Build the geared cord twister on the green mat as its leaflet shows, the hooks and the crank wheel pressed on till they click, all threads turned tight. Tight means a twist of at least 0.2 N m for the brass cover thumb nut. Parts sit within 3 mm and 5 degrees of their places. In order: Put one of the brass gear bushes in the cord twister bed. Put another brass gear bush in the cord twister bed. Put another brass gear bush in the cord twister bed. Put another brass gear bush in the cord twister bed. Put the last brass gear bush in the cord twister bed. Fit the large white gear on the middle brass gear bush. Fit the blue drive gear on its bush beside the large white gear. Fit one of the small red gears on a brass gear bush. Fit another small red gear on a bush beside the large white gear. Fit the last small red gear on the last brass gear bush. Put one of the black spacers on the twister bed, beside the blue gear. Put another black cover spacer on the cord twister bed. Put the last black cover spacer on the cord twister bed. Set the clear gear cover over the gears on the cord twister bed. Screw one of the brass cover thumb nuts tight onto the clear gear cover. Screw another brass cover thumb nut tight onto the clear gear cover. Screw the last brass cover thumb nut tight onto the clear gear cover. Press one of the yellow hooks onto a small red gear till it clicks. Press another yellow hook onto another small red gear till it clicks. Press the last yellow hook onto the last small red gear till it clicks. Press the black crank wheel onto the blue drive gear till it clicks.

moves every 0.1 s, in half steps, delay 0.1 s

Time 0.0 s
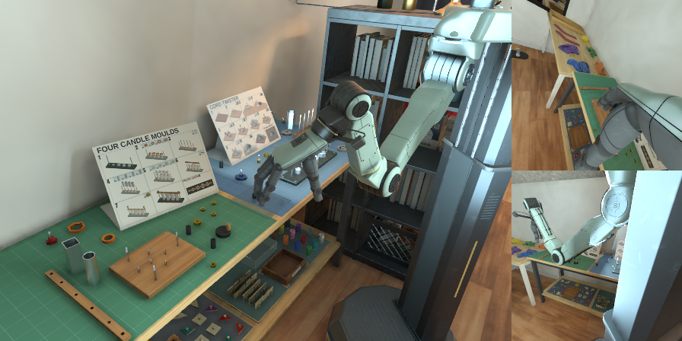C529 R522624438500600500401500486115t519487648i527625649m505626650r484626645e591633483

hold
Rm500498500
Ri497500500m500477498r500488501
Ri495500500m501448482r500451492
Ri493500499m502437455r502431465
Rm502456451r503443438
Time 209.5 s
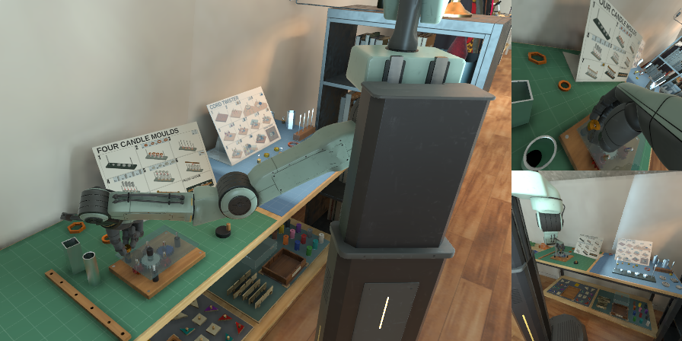C529 R407689467500600500519500598018t518538648i531576650m507575650r487552567e490633453

R500502500500460500500i499500500m500501500
R500502500500454500500t500498500i500501500m500501500
R500502500500450500500t500497499i500503499m500502499
R499502502500442500500m500502499
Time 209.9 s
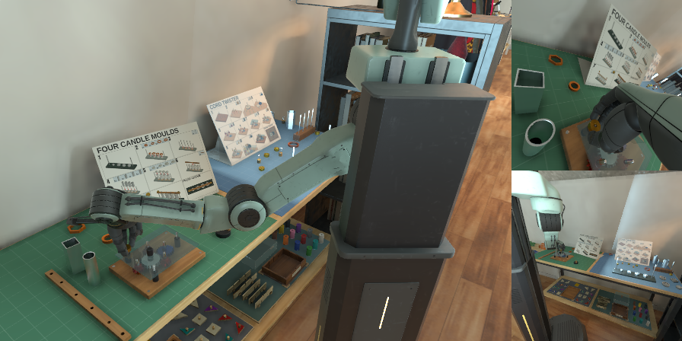C529 R406689467500600500493500600021t517536648i530578650m507577650r487552567e496644454

R501502502500432500500i500501500
R502500501500428500500i500499501r500500501
R502500501499424502500t501499501r500498505
R502502501499424502500t502499501r500499506
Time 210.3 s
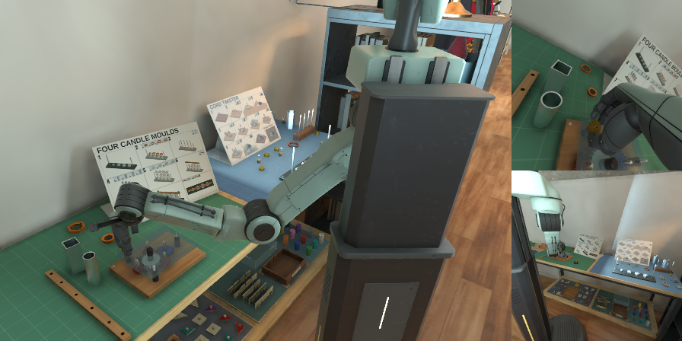C529 R406689468500600500446500584026t517534647i530579650m507579649r487552568e507658459

R502502501500424500500i500501500m501500501r500499506
R501500502498424499500i500501500r500499506
R501502502498426501500r500498505
R501502502498428501500r500498504
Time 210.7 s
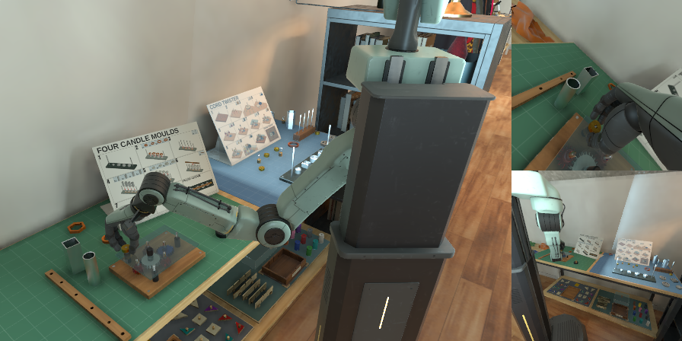C529 R407689468500600501408500539027t519533648i530579650m508579650r487550576e515666466

R502502501498428499500
R500500500498428499500
R499500502498428499500
R499502502498428499500
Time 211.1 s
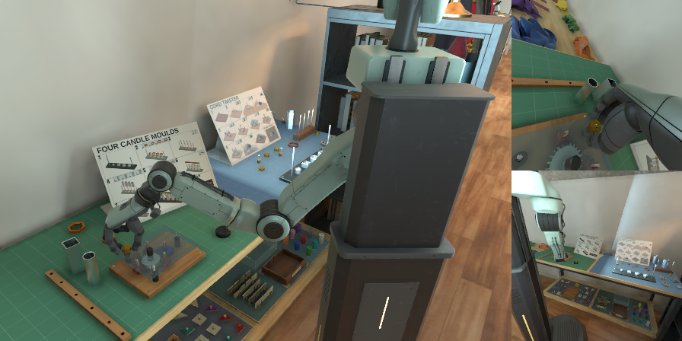C529 R407689468500600501401500484027t519533648i530579650m508579650r487548579e515666474

R499500502498426499500
R499500502499426498500
R499500502497428497500
R500500500497432497500
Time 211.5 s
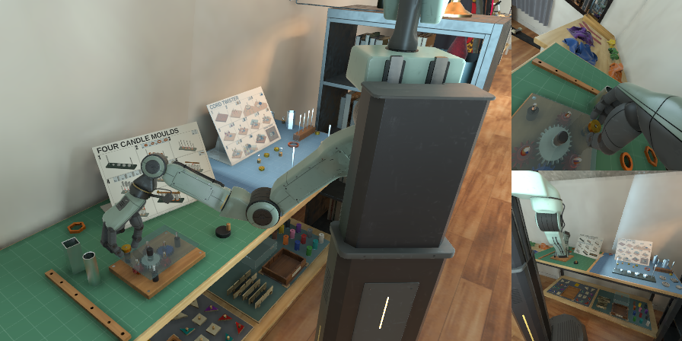C529 R407690468499600502426500433027t519533648i530579650m508579650r487548580e508659481

R501500502498436499500
R502498501498444499500
R500498500501454498500
R500498500501460498500
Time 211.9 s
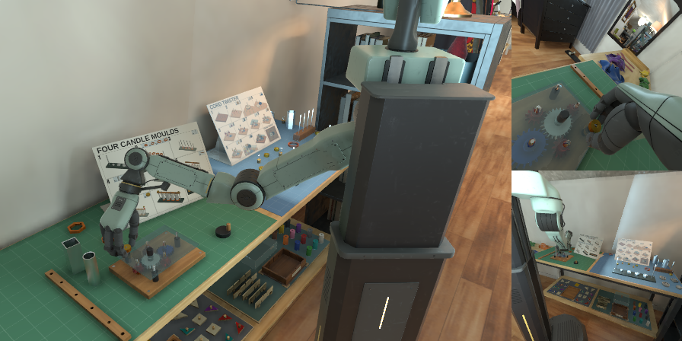C529 R407690468499600500466500406027t519533648i530579650m508579650r487548580e497645485

R500500500500462500500
R500498500500468500500
R500498500500484500500
R500498500500496500500
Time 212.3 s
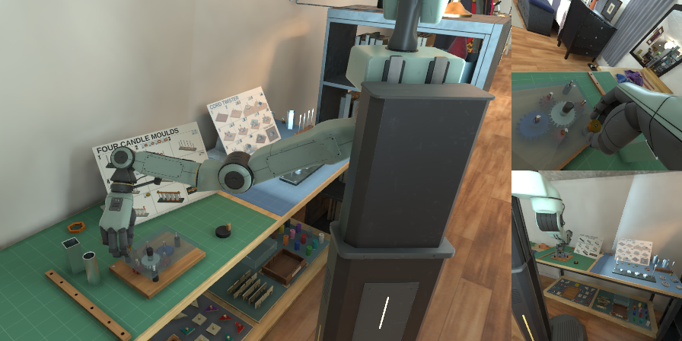C529 R407690468499600500495500400027t519533648i530579650m508579650r487548580e488632486

hold
hold
R500500500500502500500t500502501i500497500m500497500
R500500500500504500500t500504501i500494500m500495500
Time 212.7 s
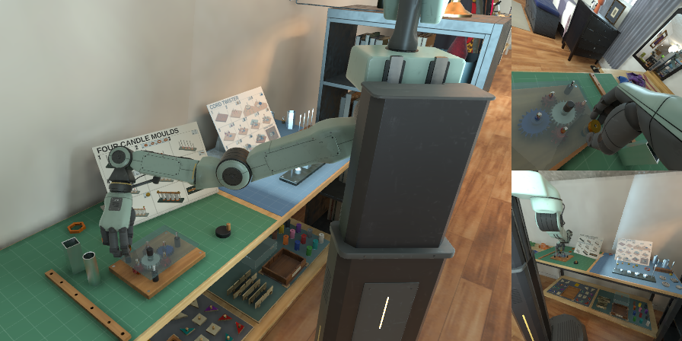C529 R407690468499600500496500400027t519533648i530579650m508579650r487548580e488631486

R502500501500506500500t500505500i500494500m500495500
R502500501500506500500t500506500i500495500m500495500
R502500501500506500500t502514496i499493498m500494497r500500499
R500500500500508500500t504528490i498487495m499488494r500500496
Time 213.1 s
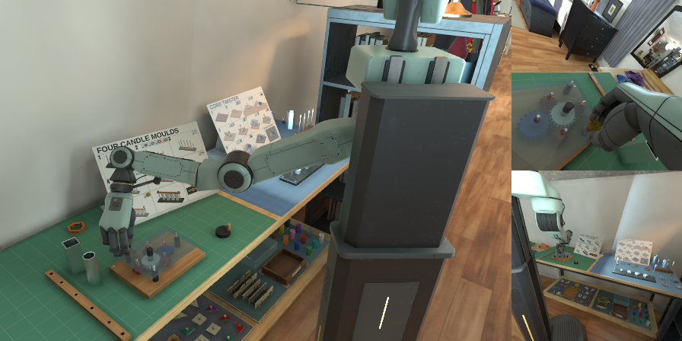C529 R407690468499600500493500400020t519535649i531575651m508575651r487548580e489633486

R500500500500522500500t504532487i498485494m499485492
R502498501500538500500t504528489i498487495m499487494r500500496
R502498499500544500500r500500497
R502498499500546500500t504529489i497486495m499486494r500500497
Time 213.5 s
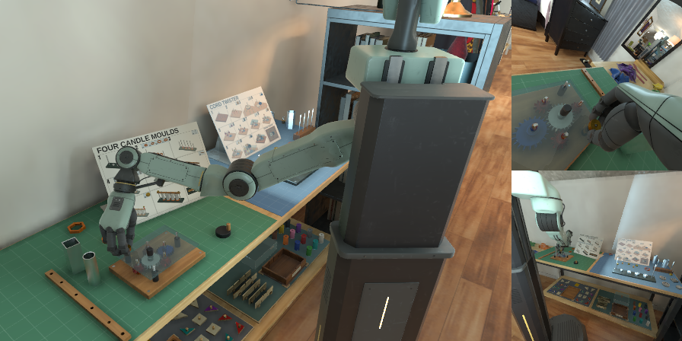C529 R407690469500600500476500403016t519538648i532574650m508574649r487548575e494641485

R501498498500556500500r500501497
R501498498500566500500
R501498496499572502500t504528490m500488495r500501497
R501498496499574502500
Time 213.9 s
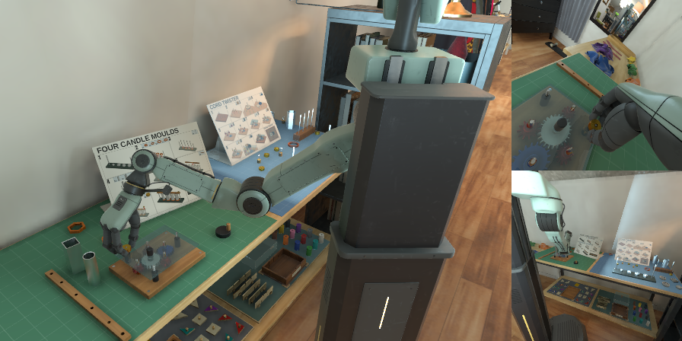C529 R407690468500600500437500422016t519538648i531574650m507573649r487549571e504655483

R501498496500574500500t504527490r500501497
R501498496502574501500
R499498496502572501500t505526491i497487495r500502498
R499498496502572501500
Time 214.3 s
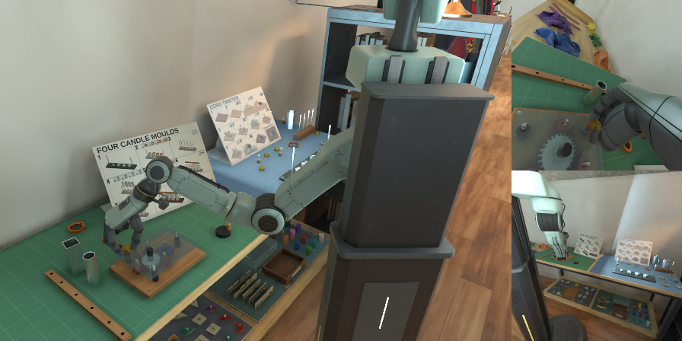C529 R407690468500600500405500469016t518538648i531574650m507574649r487550568e514665476

R499498496502572501500
R499498496502570501500
R499498496502572501500t504527490i498486495
R499498498500574500500
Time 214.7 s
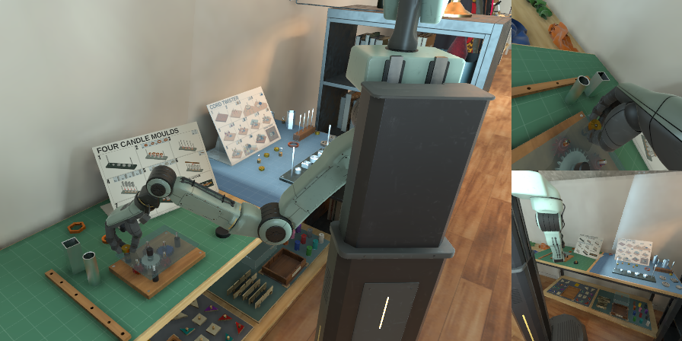C529 R407690468500600500403500523016t519538648i530574650m507574649r487552567e516667469

R497498497500574500500
R497498497502576499500
R497498497502578499500
R497498497502576499500
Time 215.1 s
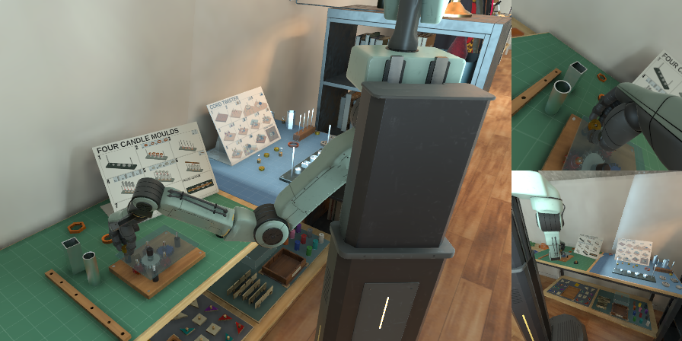C529 R407690468499600499431500573016t519538648i531574650m507574649r487552567e511662461

R497498497502572499500
R496498499501566498500
R496496499500556500500
R498496499500546500500t505528489i497485494m500487494
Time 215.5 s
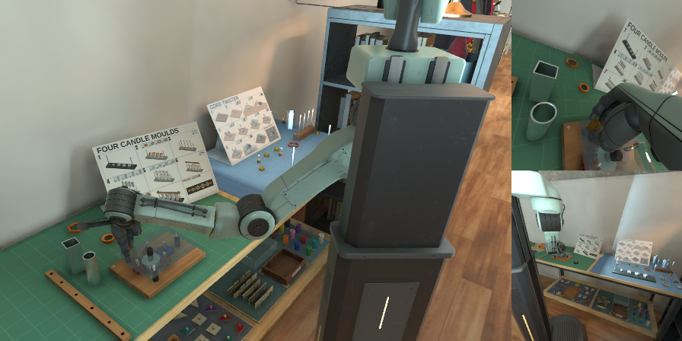C529 R407690468499600500480500598016t518538648i531574650m507574649r487552567e500649455

R496498499501542498500
R496498499501540498500
R498496499500532500500t506530489i497484495m500486494
R498496499500516500500t506531488i497483494m500485493
